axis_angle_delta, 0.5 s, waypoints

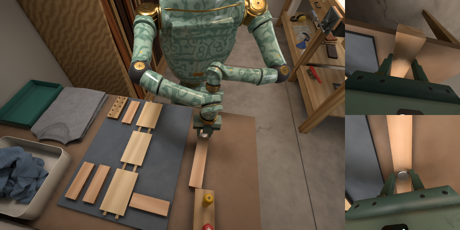R 514 -31 868, 0 0 -100, 16 99 -1, 40. L 364 21 841, 34 -11 -93, 32 95 0, 50. Base. Camera 913 -185 1569, -60 2 -80, 8 100 -3

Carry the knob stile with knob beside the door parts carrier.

right position: 0.0 0.0 0.1; rotation: 0.00 0.00 1.00 63.8
left position: 0.0 0.0 0.0; rotation: -0.42 -0.05 0.90 0.1; gripper: 4.0
base: 0.0 0.0 0.0
